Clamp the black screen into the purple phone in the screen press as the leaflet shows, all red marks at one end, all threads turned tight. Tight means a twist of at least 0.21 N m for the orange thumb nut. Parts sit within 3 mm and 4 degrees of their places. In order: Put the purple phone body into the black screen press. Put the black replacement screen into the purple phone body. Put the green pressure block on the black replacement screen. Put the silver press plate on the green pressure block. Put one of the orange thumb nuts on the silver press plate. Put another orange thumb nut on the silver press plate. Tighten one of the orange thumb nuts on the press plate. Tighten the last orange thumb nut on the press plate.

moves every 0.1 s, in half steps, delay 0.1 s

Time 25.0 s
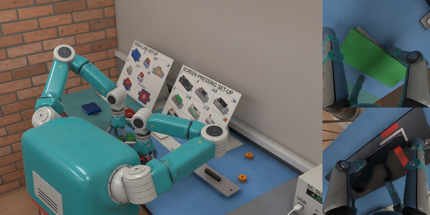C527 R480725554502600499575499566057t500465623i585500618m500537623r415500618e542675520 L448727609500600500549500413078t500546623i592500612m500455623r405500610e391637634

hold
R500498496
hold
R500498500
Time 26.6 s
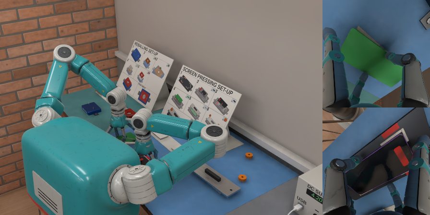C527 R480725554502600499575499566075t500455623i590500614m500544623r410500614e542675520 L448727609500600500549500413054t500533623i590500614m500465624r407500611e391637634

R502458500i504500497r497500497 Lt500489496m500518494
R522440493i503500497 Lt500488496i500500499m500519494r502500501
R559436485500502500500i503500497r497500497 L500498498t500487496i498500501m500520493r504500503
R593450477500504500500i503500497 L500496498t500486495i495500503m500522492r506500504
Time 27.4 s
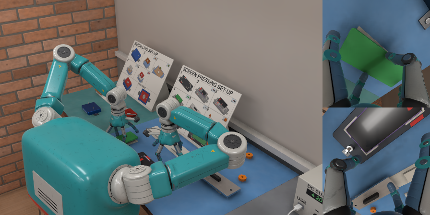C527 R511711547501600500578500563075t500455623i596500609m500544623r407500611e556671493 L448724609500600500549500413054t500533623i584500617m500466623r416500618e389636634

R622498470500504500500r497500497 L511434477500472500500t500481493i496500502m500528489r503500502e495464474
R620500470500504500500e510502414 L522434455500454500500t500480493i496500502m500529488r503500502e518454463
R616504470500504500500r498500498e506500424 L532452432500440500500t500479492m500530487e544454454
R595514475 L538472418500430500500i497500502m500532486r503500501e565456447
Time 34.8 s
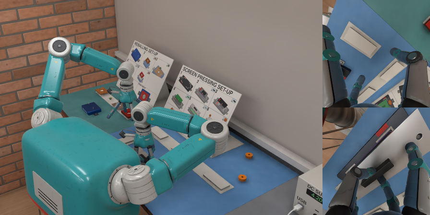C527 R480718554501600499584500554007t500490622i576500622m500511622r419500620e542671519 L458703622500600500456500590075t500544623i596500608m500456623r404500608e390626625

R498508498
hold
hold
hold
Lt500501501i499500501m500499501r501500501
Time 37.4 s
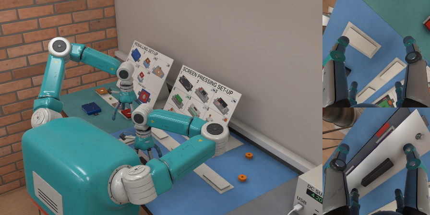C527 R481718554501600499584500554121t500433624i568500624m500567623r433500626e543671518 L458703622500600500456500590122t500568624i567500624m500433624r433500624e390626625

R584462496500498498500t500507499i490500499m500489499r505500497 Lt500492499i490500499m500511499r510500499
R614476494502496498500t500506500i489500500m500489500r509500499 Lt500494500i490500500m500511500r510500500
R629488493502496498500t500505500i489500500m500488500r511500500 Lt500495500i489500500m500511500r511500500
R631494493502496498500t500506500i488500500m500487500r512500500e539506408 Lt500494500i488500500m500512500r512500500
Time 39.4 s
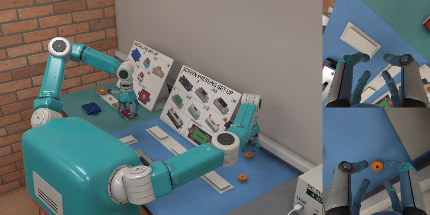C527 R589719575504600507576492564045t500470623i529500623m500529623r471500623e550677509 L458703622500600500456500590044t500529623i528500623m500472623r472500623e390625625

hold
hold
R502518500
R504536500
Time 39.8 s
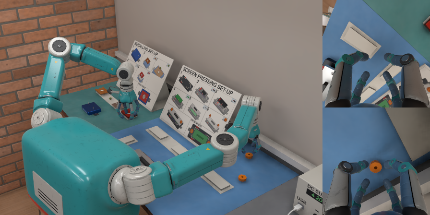C527 R589720575505600507576491565045t500470623i529500623m500529623r471500623e550677509 L458703622500600500456500590046t500530623i529500623m500471623r471500623e390625625

R504540500
R502530500
R500514500
R498502500
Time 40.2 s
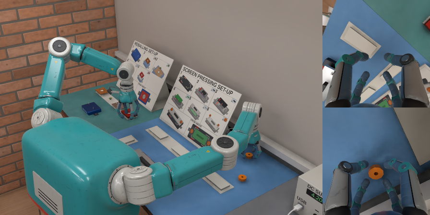C527 R590728575505600507576491565045t500470623i529500623m500529623r471500623e550681510 L458703622500600500456500590046t500530623i529500623m500471623r471500623e390626625

hold
hold
Rt500504500i495500500m500496500r504500500
Rt500512500i488500500m500488500r512500500
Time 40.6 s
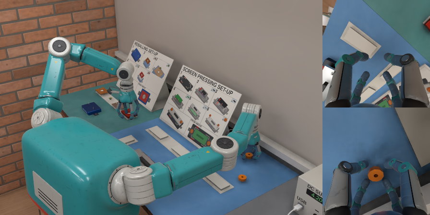C527 R590728575505600507576491565044t500471623i528500623m500529623r471500623e550681510 L458703622500600500456500590046t500530623i529500623m500471623r471500623e390625625

Rt500512500i488500500m500488500r512500500
Rt500511500m500488500r511500500
Rt500502499i494500498m500495498r505500498
Rt500505496i488500494m500490494r511500494
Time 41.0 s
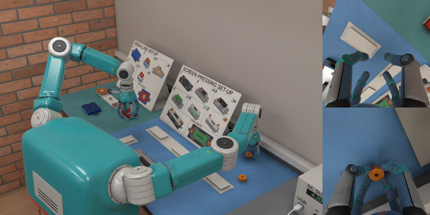C527 R590728575505600507576491565027t500481624i521500624m500521625r479500625e550681510 L458703622500600500456500590046t500530623i529500623m500471623r471500623e390625625

Rt500509494i483500491m500485491r516500491
Ri485500492r515500492
R498494498t500508496m500486494
R498480498
R494460496
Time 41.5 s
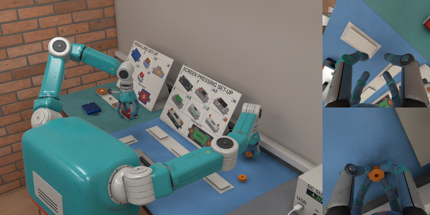C527 R590728575505600507576491565025t500481622i520500623m500520623r480500623e550680510 L458703622500600500456500590046t500530623i529500623m500471623r471500623e390626625

R479438485
R459428472
R438440457498500502500
R417458448
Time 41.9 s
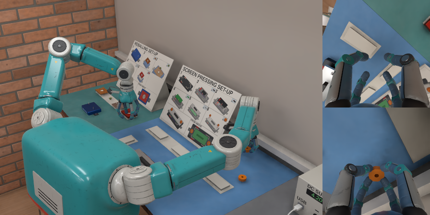C527 R584716571506600507576491565025t500482622i520500623m500521623r480500623e554675500 L458703622500600500456500590046t500530623i529500623m500471623r471500623e390625625

R403476447498500502500
R392484450498500502500
R384490464498500504500
R379492478498500504500
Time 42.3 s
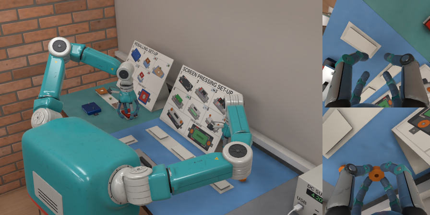C527 R563711561505600505576493565025t500482622i520500623m500521623r480500623e558674487 L458703622500600500456500590046t500530623i529500623m500471623r471500623e390626625

R378494494498500504500
R377494508498500504500
R379494518496500504500
R379494524
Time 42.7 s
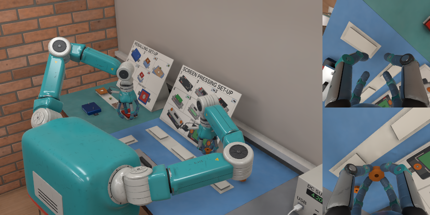C527 R537711560503600504576495565025t500482622i520500623m500521623r480500623e556673493 L458703622500600500456500590046t500530623i529500623m500471623r471500623e390626625

R381496526498500502500e474488571
R383496524498500502500
R381496524498500502500
R379496526498500504500
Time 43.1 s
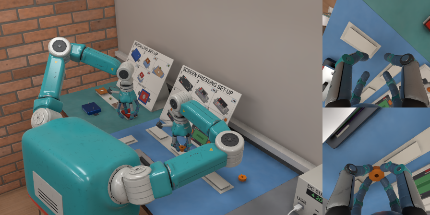C527 R511710566502600502576497565025t500482622i520500623m500521623r480500623e549671509 L458703622500600500456500590046t500530623i529500623m500471623r471500623e390625625

R381496526
R383496526
R385498524500500502500
R391500522498500502500
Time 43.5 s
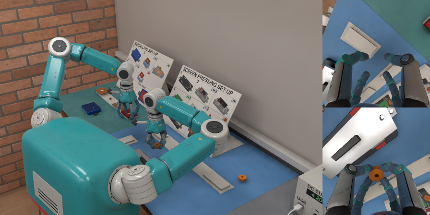C527 R486710572501600501576499565025t500482622i520500623m500521623r480500623e537669526 L458703622500600500456500590046t500530623i529500623m500471623r471500623e390625625

R415504518
R443510511
R470510504
R490506501
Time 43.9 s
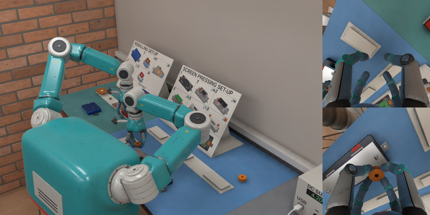C527 R470712575500600500576500565025t500482622i520500623m500521623r480500623e527669534 L458703622500600500456500590046t500530623i529500623m500471623r471500623e390625625

R498502500
hold
R500498498
hold
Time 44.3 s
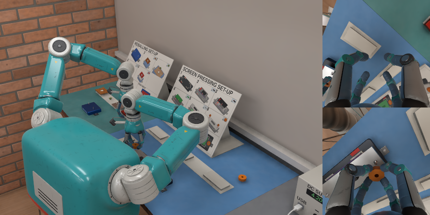C527 R469713575500600500576500565025t500482622i520500623m500521623r480500623e527669534 L458703622500600500456500590046t500530623i529500623m500471623r471500623e390626625

Rt500507497i485501493m500485493r514501494
Ri485501493r514501494
R496500500i485501493r514501493
R488506497504500498500i485501493r514501493
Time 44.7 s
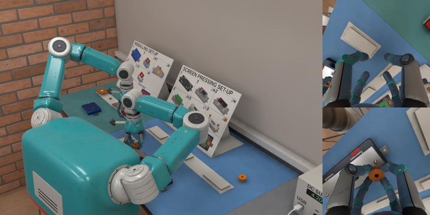C527 R469713575500600500576500565025t500481622i520500623m500520623r480500623e527670534 L458703622500600500456500590046t500530623i529500623m500471623r471500623e390626625

R484512497i485501493r514501493
R488512497504500498500i485501493r514501494
R494512500502500498500i485501493r514501494
R498508500i485501493r514501494
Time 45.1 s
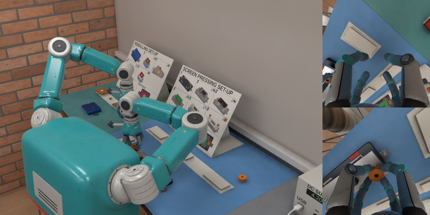C527 R467716575501600503576497565025t500481622i520500623m500520623r480500623e526671535 L458703622500600500456500590046t500530623i529500623m500471623r471500623e390626625

R498506498i485501493r514501494
R498506498i485501493r514501494
R498504498i485501493r514501494
Ri485501493r514501494
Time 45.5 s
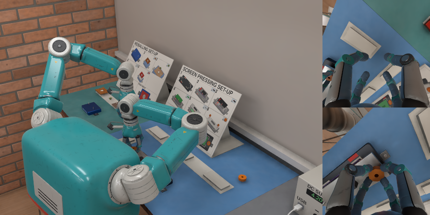C527 R467718575502600503576497565025t500481622i520500623m500520622r480500623e526671535 L458703622500600500456500590046t500530623i529500623m500471623r471500623e390625625

Ri485501493m500486494r514501494
Ri485501493r514501494
Ri485501493r514501494
Rt500504498i491501496m500492496r509501496
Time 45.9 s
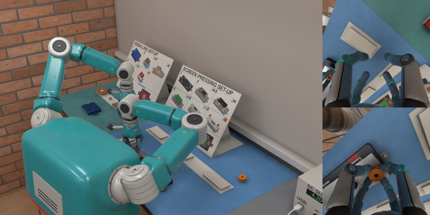C527 R467718575502600503576497565025t500481622i520500623m500520622r480500623e526671535 L458703622500600500456500590046t500530623i529500623m500471623r471500623e390626625

Rt500501500i498500500m500498500r502500500
Rt500499500i501500500m500501500r499500500
R500500500t500498500i502500500m500502500r498500500
Rt500496500i503500500m500503500r496500500
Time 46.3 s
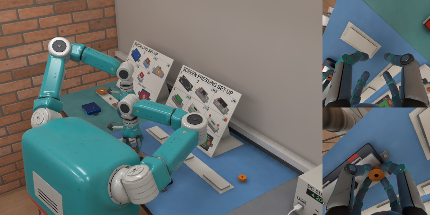C527 R467718575502600503576497565028t500480623i521500623m500521623r478500623e526671535 L458703622500600500456500590046t500530623i529500623m500471623r471500623e390626625

Rt500493500i507500500m500506500r494500500
Rt500493500i507500500m500507500r493500500
Rt500495500r495500500
hold
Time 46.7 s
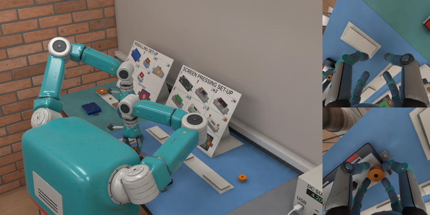C527 R467718575502600502576497565041t500472623i528500623m500527623r472500623e527672535 L458703622500600500456500590046t500530623i529500623m500471623r471500623e390626625

Rm500502501
R502488496t500499500 L501498490
R512470493 L504500468500496500500
R537458486 L509500438500492500500
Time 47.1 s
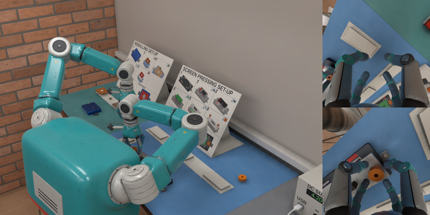C527 R468717575502600502576497565046t500471623i529500623m500530623r471500623e527670534 L459703621500600500456500590046t500530623i529500623m500471623r471500623e391625624

R574464472 L515502409500486500500
R604480461 L518504391500482500500
R618492458 L518506381500480500500
R620498458498500500500 L518506381500480500500
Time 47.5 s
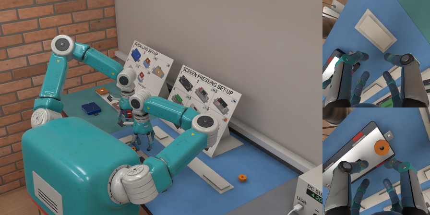C527 R485711569501600503576497565046t500470623i529500623m500530623r470500623e542670520 L462704601500600500446499584046t500530623i529500623m500471623r471500623e401619616

R620500458 L518508385500482500500
R620500458 L515514401498486500500
R620500458498500500500 L509520432498492498500
R620500458 L504520462
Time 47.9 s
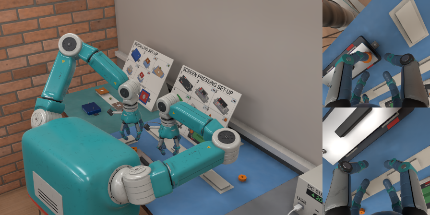C527 R511712560501600502576498565046t500470623i529500623m500530623r470500623e554673500 L466707578499600500437499577046t500530623i529500623m500471623r471500623e412615604

R620500458 L501510484
R620500458
R620500458498500500500e512496425
R620500458
